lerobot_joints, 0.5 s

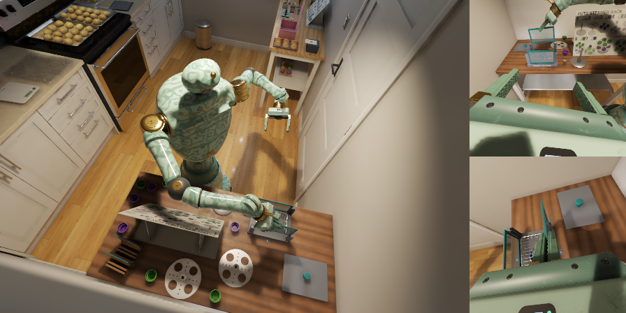R joints 88 14 -83 61 -119 51 -6, 706 1 200, 55 48 -69, 66 -75 1, 3. L joints 123 135 -115 140 140 -56 124, 312 336 259, 66 -66 -34, -75 -61 -27, 110. Torso joints 330. Base. Camera 776 -384 1164, -41 38 -83, 60 80 7
{"right_j1.pos": 88.4, "right_j2.pos": 13.6, "right_j3.pos": -82.6, "right_j4.pos": 60.8, "right_j5.pos": -119.4, "right_j6.pos": 51.3, "right_j7.pos": -6.2, "right_grip.pos": 3, "left_j1.pos": 123.1, "left_j2.pos": 135.4, "left_j3.pos": -114.8, "left_j4.pos": 139.6, "left_j5.pos": 139.9, "left_j6.pos": -56.2, "left_j7.pos": 123.5, "left_grip.pos": 100, "t1.pos": 330.3, "forward.pos": 0.0, "left.pos": 0.0, "turn_left.pos": 0.0}

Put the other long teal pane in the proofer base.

{"right_j1.pos": 85.7, "right_j2.pos": 14.0, "right_j3.pos": -82.0, "right_j4.pos": 61.1, "right_j5.pos": -121.0, "right_j6.pos": 46.9, "right_j7.pos": -4.4, "right_grip.pos": 0, "left_j1.pos": 123.1, "left_j2.pos": 135.2, "left_j3.pos": -114.9, "left_j4.pos": 139.5, "left_j5.pos": 139.9, "left_j6.pos": -56.2, "left_j7.pos": 123.5, "left_grip.pos": 100, "t1.pos": 330.3, "forward.pos": 0.0, "left.pos": 0.0, "turn_left.pos": 0.0}
